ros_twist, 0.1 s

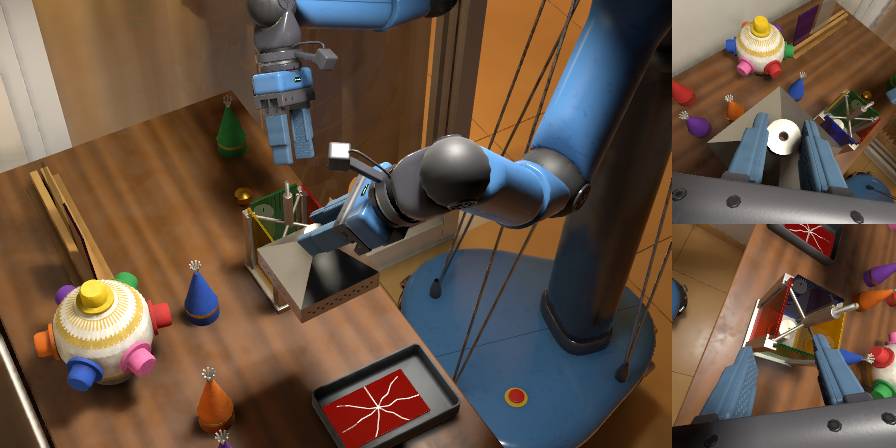R 519 68 192, 4 63 -78, 66 57 50, 54. L 556 341 325, 57 -43 -70, -60 -80 0, 31. Base. Camera 760 1115 1233, -19 -64 -75, -96 28 0

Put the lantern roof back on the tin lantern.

right_twist: {linear: {x: 0.040, y: -0.055, z: -0.016}, angular: {x: -0.47, y: -1.46, z: 1.08}}
right_gripper: {position: 0.054}
left_twist: {linear: {x: -0.002, y: -0.021, z: -0.006}, angular: {x: 0.00, y: 0.00, z: 0.00}}
left_gripper: {position: 0.000}
cmd_vel: {linear: {x: 0.000, y: 0.000}, angular: {z: 0.00}}
